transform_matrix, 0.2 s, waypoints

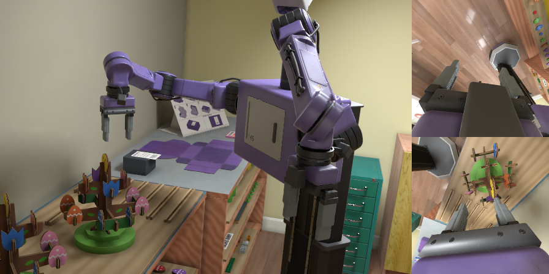R 492 -245 1128, 0 0 -100, 100 3 0, 60. L 334 484 1149, 0 0 -100, 0 -100 0, 94. Base. Camera 922 1194 1560, -44 -86 -27, -90 44 6
right matrix: -0.025 1.000 0.001 0.492 1.000 0.025 -0.002 -0.245 -0.002 0.001 -1.000 1.128; gripper: 0.060
left matrix: 1.000 0.000 -0.001 0.334 0.000 -1.000 -0.001 0.484 -0.001 0.001 -1.000 1.149; gripper: 0.094
base: 0.000 0.000 0.000

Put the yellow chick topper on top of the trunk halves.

right matrix: -0.026 1.000 -0.004 0.453 1.000 0.026 -0.004 -0.260 -0.004 -0.004 -1.000 1.139
left matrix: 1.000 0.001 0.000 0.333 0.001 -1.000 0.000 0.483 0.000 0.000 -1.000 1.149
